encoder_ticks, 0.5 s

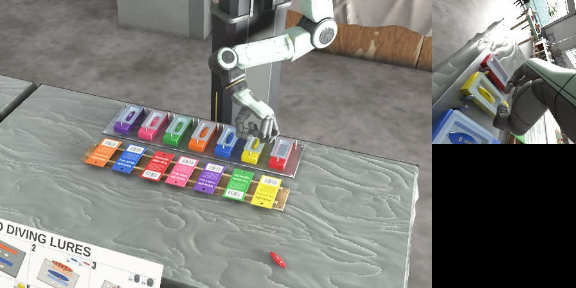R joints 95 -20 112 44 -102 -131, 207 -224 49, 25 -30 -92, 82 57 4, 14, tips 22 33 129, 23 80 130, 8 52 90, -14 48 79. Torso joints 785. Base. Camera 1232 -1118 1113, -63 46 -62, 58 82 2
3134,1824,3327,2554,892,553,14,22,33,129,23,80,130,8,52,90,-14,48,79,785,0,0,2048

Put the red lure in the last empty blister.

3005,1814,3392,2538,1045,833,16,22,32,129,23,81,130,8,52,90,-14,48,79,785,0,0,2048
